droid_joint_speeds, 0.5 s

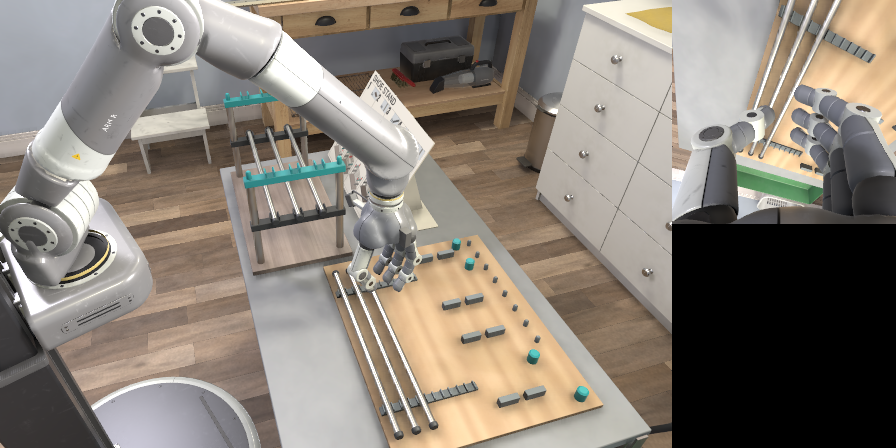R joints 36 34 10 102 -26 55 -33, 532 -270 162, -4 -4 -100, 100 -1 -4, 20, tips 0 -24 176, 30 20 178, 0 20 178, -30 20 178. Torso joints 721. Base. Camera 49 -799 900, 45 62 -64, 81 -59 -1

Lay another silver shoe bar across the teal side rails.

[0.03, 0.36, -0.12, -0.24, 0.13, -0.04, 0.27, 0.87, 0.000, 0.000, 0.000, 0.000, 0.000, 0.000, 0.000, 0.000, 0.000, 0.000, 0.000, 0.000, 0.000, 0.000, 0.000, 0.000]
